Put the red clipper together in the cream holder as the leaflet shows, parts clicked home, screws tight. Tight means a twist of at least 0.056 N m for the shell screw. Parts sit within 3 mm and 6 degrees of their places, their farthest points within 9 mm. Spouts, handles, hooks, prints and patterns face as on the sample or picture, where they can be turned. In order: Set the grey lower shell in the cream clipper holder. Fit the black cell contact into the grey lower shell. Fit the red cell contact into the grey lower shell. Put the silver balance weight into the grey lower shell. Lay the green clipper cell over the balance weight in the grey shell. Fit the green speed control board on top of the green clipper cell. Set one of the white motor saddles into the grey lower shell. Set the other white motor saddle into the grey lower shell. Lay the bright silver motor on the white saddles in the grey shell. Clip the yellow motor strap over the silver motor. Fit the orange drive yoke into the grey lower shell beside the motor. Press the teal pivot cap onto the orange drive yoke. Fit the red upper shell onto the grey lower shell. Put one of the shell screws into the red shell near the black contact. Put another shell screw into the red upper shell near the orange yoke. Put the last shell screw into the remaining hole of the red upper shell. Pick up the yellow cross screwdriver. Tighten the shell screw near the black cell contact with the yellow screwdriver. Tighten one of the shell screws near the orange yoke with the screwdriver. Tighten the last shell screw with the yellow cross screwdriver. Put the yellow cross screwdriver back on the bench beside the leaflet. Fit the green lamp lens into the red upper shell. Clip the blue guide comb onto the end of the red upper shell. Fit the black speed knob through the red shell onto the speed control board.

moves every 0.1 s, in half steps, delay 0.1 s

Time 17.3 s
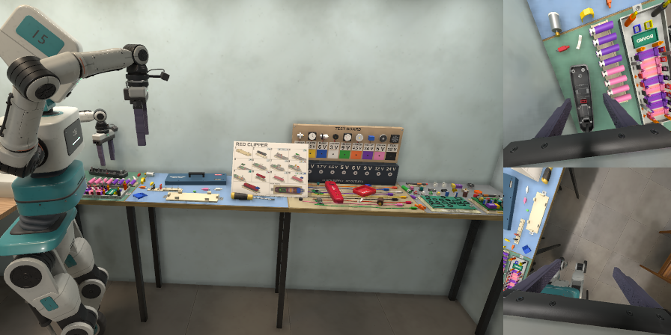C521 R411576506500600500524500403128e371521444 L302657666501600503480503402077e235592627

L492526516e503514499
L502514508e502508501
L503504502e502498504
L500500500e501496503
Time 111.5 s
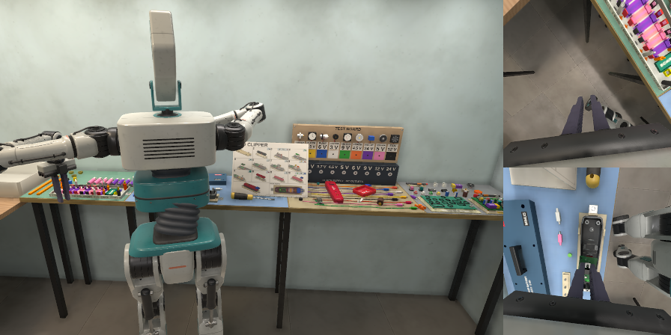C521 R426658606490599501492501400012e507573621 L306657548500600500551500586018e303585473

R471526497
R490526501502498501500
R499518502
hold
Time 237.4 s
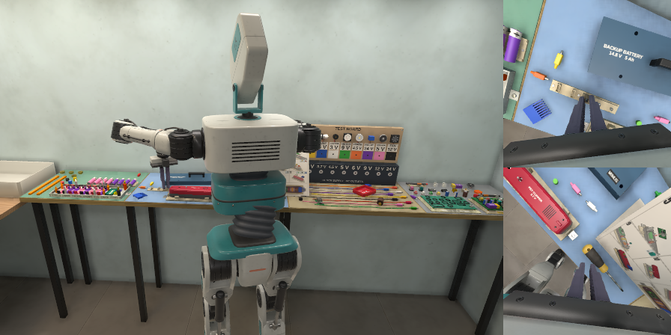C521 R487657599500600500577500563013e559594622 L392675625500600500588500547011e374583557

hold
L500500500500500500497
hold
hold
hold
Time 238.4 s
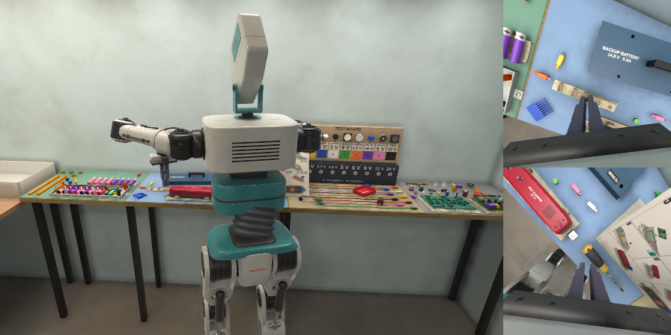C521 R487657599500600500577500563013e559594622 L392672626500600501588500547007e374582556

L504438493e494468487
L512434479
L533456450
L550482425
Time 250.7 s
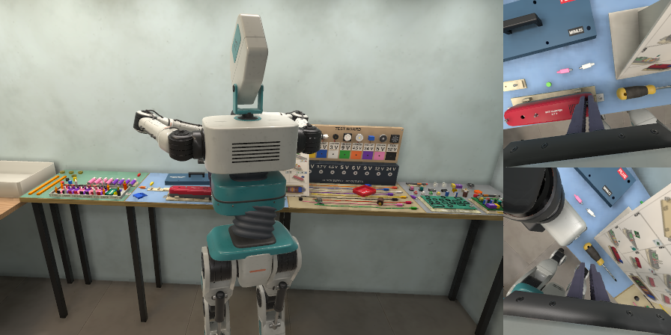C521 R487639599500600500577500563013e558583623 L456664609503600500600497497007e390576575

hold
hold
L500500500
L500498500
L500484500
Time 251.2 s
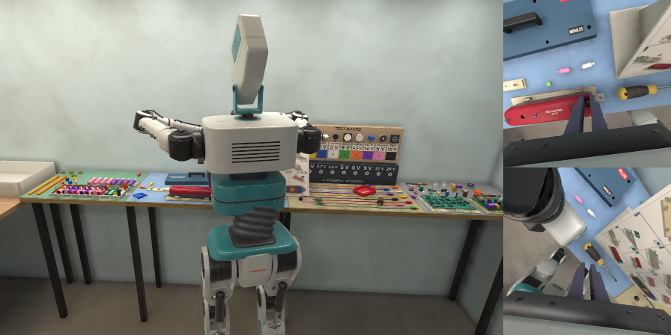C521 R487639599500600500577500563013e558583623 L456665609502600499600498497014e390577575

L495470504500496500504
L461472515500480500500
L423484526500464500500e464490464
L396494534500452500500e456492454
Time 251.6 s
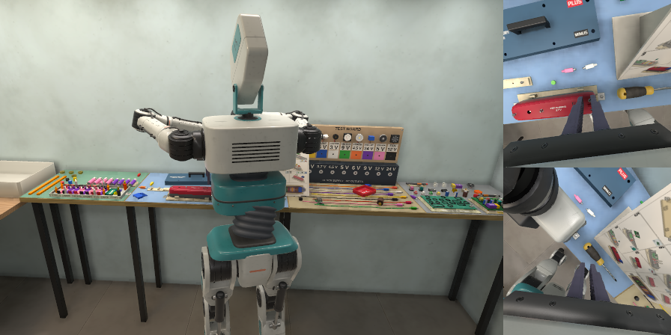C521 R487639599500600500577500563013e558583623 L454661609502600500600498500018e388575573

L386498537499444502500e457498452
L382500537499442504500e464506457
L384502538499444504500e473506465
L398508533501448503500e482504476
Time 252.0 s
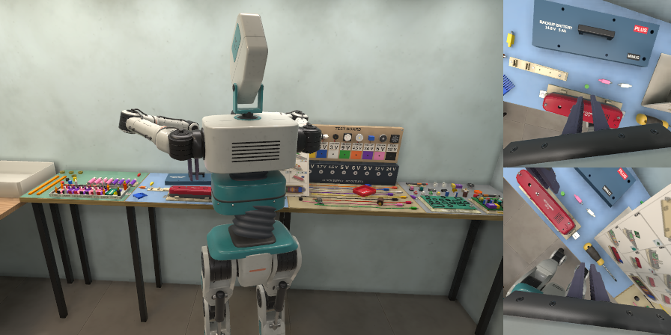C521 R487639599500600500577500563013e558583623 L431659617502600500593499538018e379574563

L421516524501456503500e490504486
L450528514501474503500
L474536509
L489534505
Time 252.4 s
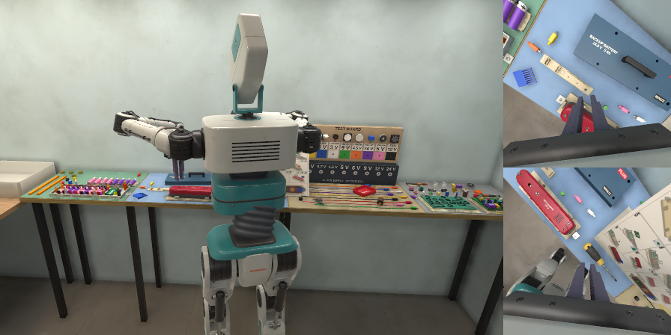C521 R487639599500600500577500563013e558583623 L410663623500600500573500569018e376576559

L497530501
L500518500
hold
hold
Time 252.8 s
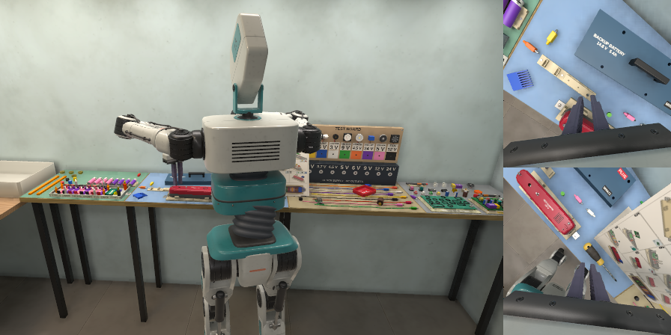C521 R487639599500600500577500563013e558583623 L408669624499600500572500569018e376579560

hold
L500500500
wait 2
L502514501
L503526502499500497500
L501530503
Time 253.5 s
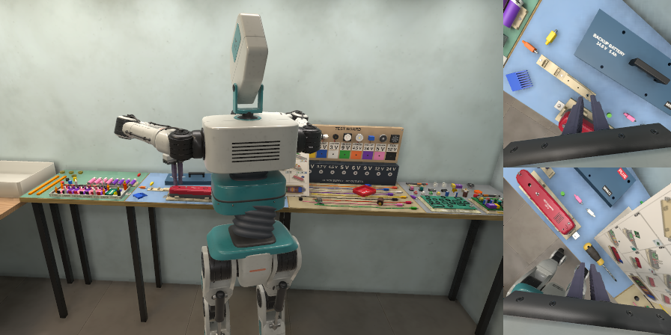C521 R487639599500600500577500563013e558583623 L408670624499600500572500569018e376579560

L502524501
L500514500
L500504500
hold
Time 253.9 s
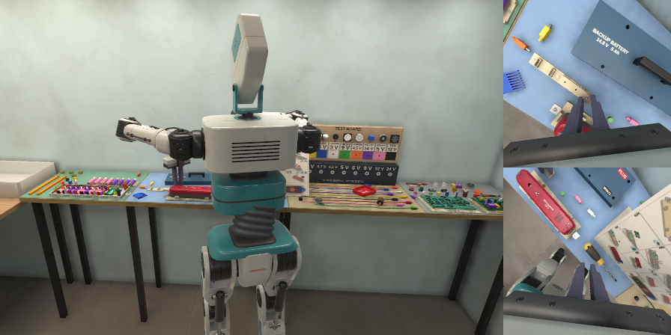C521 R487639599500600500577500563013e558583623 L409675624501600500573500569018e377582561

L500500500500500500494
hold
hold
hold
hold
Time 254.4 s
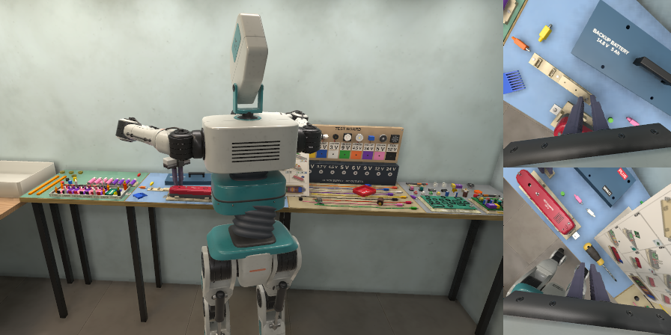C521 R487639599500600500577500563013e558583623 L409675624501600500573500569011e377582561

L500500500500500500496
hold
L500500500500500500497
hold
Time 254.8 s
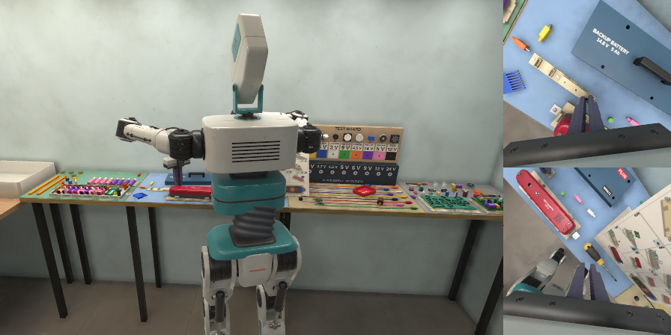C521 R487639599500600500577500563013e558583623 L409675624501600500573500569007e377582561

hold
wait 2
R512500503500502500500 L500486500
R530500506500506500500 L500470500
R558500510500510500500 L500454500
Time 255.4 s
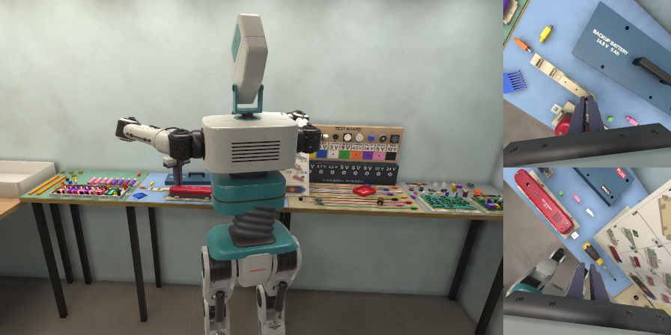C521 R489639600500600500578500562013e559583623 L409673624501600500572500569007e377582561

R581500516500514500500 L503444499500502500500e497470493
R592500518500516500500 L513436494500506500500
R587500517498514499500 L527436484500512500500
R564500512498510499500 L558458467498528499500
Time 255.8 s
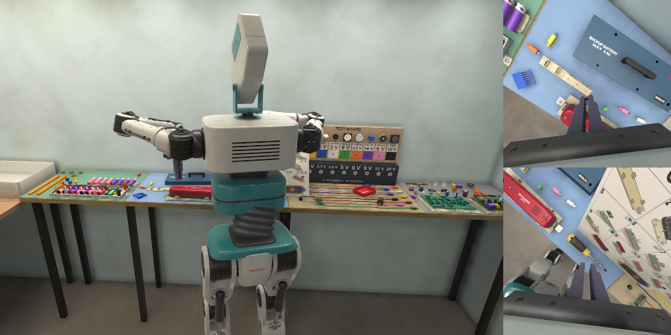C521 R507639603499600500584500554013e577584621 L411660623501600500575499566007e376576559

R539500507501506498500 L587486452497544501500
R517500504501504498500 L602498448500550500500
L604500445500552500500e519488525
R500500500 L605500443498552499500e531490537
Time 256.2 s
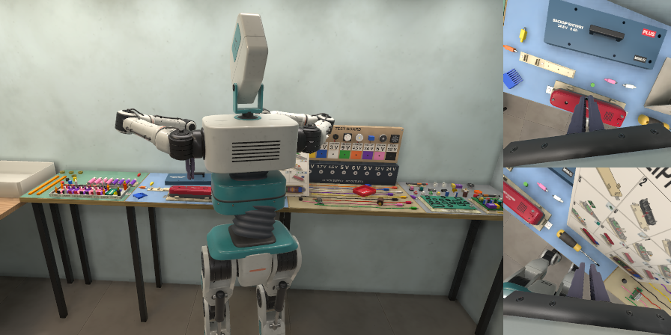C521 R514639604500600500587500550013e587584617 L430657613500600500592500539007e377573561

L604500445498550499500e534496542
L591502450498544499500e535496540
L573506460498536499500e536496536
L545512475499522497500
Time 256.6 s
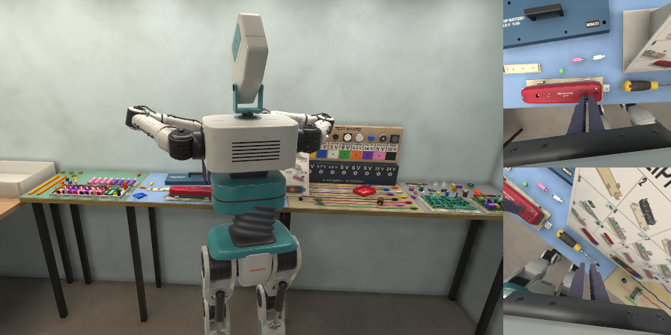C521 R514639604500600500587500550013e587584617 L451657602500600499600500503007e384571569

L521518490499508497500
L504514498
L500506500
hold
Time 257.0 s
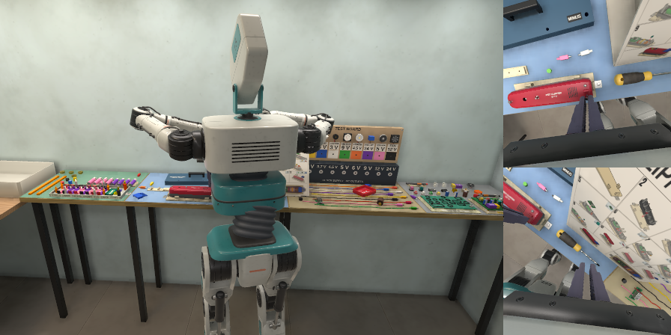C521 R514639604500600500587500550013e587584617 L455660599501600499600499497007e388572573

hold
hold
L500502500
hold
L500500500
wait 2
L500506500499502497500
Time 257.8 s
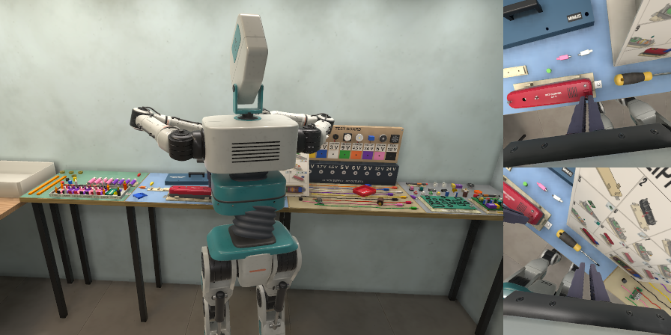C521 R514639604500600500587500550013e587584617 L456660599501600499600499497007e388573573

L500512500500502493500
L500514500
L498516499
L500514500
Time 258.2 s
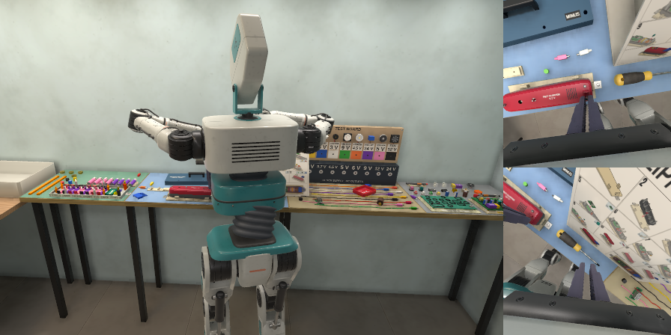C521 R514639604500600500587500550013e587584617 L455663599504600499600496496007e386575572

L500512500
L500512500
hold
hold
L502506501
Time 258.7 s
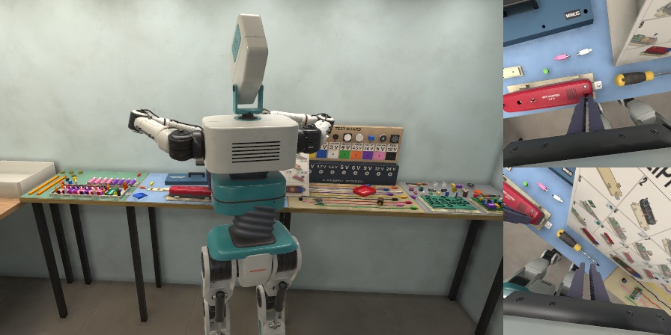C521 R514639604500600500587500550013e587584617 L455663599504600499600496496007e386575572

L502502501
L500502500
L498502499
L499502497
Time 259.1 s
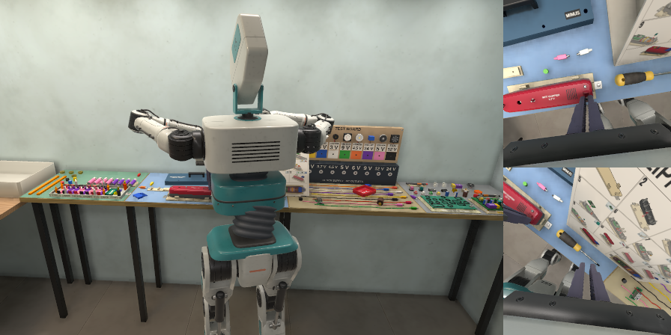C521 R514639604500600500587500550013e587584617 L455663599504600499600496496007e386575572

L501502498
L500502500
L499502502
hold
L500504500
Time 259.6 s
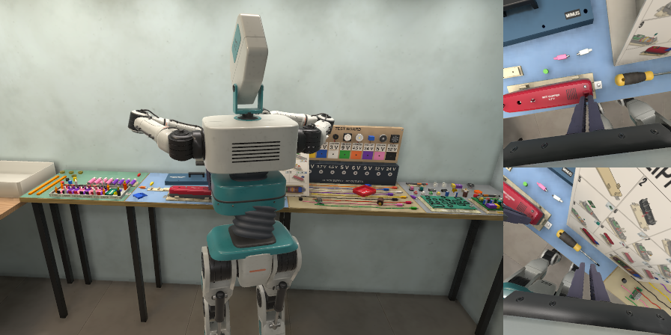C521 R514639604500600500587500550013e587584617 L455663599504600499600496496007e386575571

L500508500
L500510500
L500512500
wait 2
L500502500
L500494500
L500486500499500504500
L500480500502500508500
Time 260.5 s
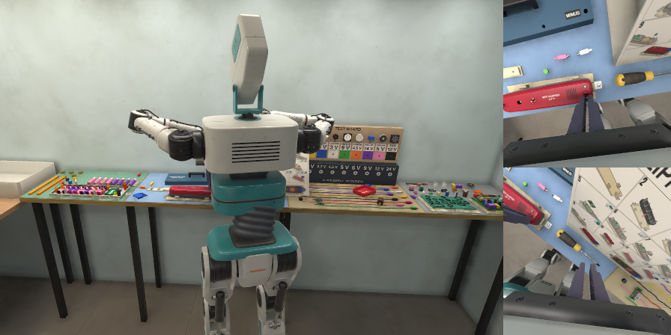C521 R514640604500600500587500550013e587584617 L455663599504600499600496496007e386575572

L502486501
hold
hold
hold
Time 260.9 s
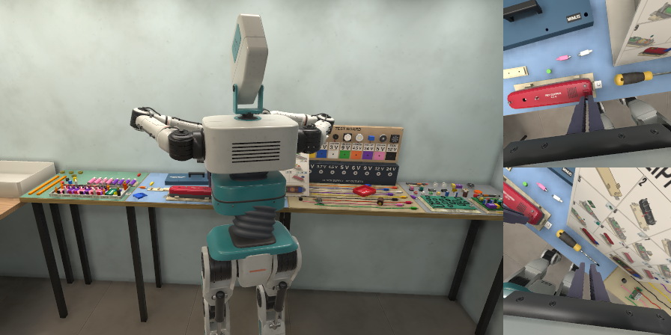C521 R514639604500600500587500550013e587584617 L456660599500600500600500496007e388573573

hold
hold
L500500500
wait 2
L500506500498498499500
L500512500498498496500
L498516499
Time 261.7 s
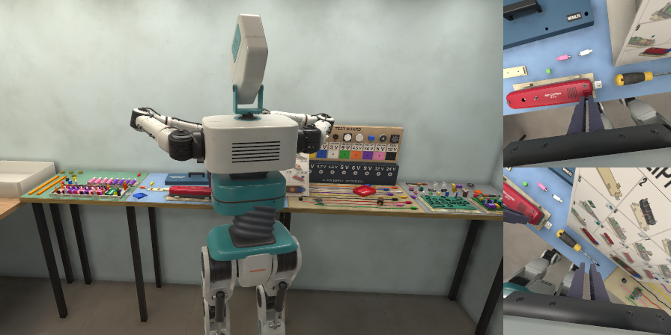C521 R514639604500600500587500550013e587584617 L456661599501600499600499497007e388574573

L498514499
L500514500
L500514500
hold
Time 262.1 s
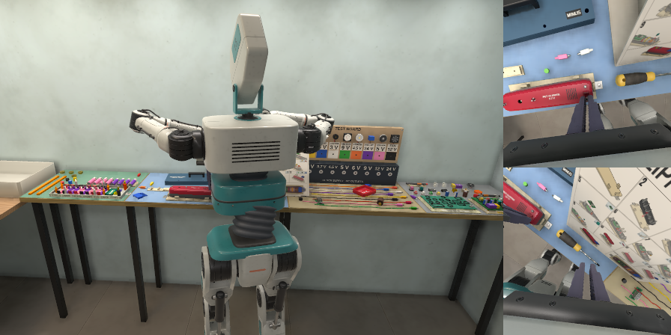C521 R514639604500600500587500550013e587584617 L455663599502600499600498497007e387575573

L500512500
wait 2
L502508501
L503504502
L500502500
L499502497
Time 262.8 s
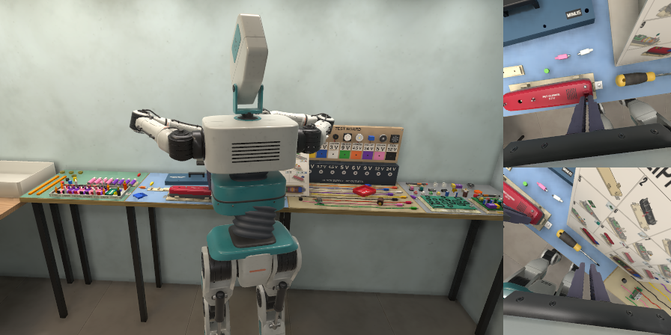C521 R514639604500600500587500550013e587584617 L455663599502600499600498497007e387576573

hold
L502502497
L500502500
L499502502
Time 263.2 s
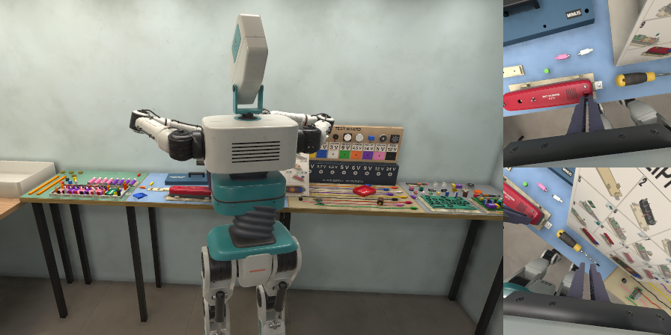C521 R514639604500600500587500550013e587584617 L455663599502600499600498497007e387576573

hold
L500504500
L500508500
L500512500
Le503500502
hold
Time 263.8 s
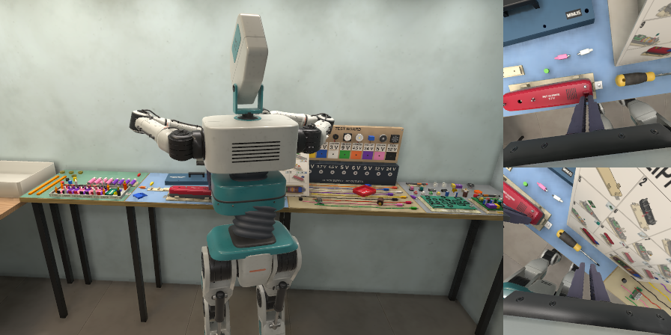C521 R514639604500600500587500550013e587584617 L455663599502600499600498497007e387576573

hold
hold
L498508499
L497504501
L500502500
